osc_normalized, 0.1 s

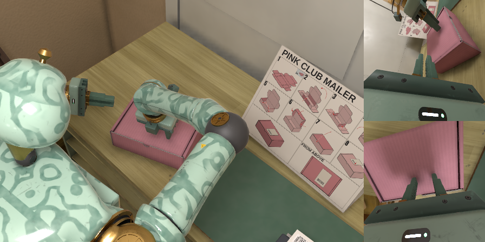R 465 46 92, 21 5 -98, 25 -97 0, 38. L 439 225 133, 57 -80 -16, -26 1 -97, 8. Base. Camera -123 -482 1118, 50 38 -78, 61 -79 0

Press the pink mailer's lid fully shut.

[-0.004, -0.053, 0.091, 0.000, 0.021, -0.056, 0.17, 0.019, -0.009, 0.004, -0.009, 0.187, 0.141, 1.00, 0.000, 0.000, 0.000]
